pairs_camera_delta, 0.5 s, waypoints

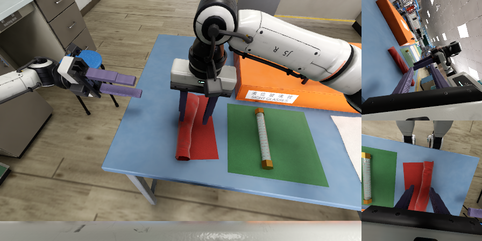R 36 -8 469, -7 57 82, -99 -15 2, 52. L -125 -89 450, 98 17 -7, -1 -32 -95, 56. Base. Head 0 55. Camera 458, 0 -57 -82

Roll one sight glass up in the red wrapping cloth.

R: position x=-28 y=+2 z=+16 rotation rx=-2.1 ry=+12.9 rz=-9.0 | L: position x=-27 y=-9 z=+0 rotation rx=-15.0 ry=-1.6 rz=-1.5 grip=-1 | base forward=+0 left=+0 turn_left=+0.0
